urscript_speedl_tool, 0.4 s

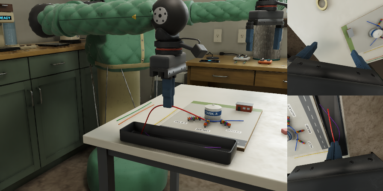R 60 196 675, 0 100 0, -49 0 -87, 0. L 414 89 988, 0 100 0, -93 0 -37, 110. Camera 1048, 0 25 97, 100 1 0

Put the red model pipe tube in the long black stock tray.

speedl(in_tool([0.073, 0.034, 0.143, 0.00, 0.00, 0.00]), a=5) # right
rq_move(255) # right
speedl(in_tool([0.000, 0.000, -0.001, 0.00, 0.00, 0.00]), a=5) # left
rq_move(0) # left
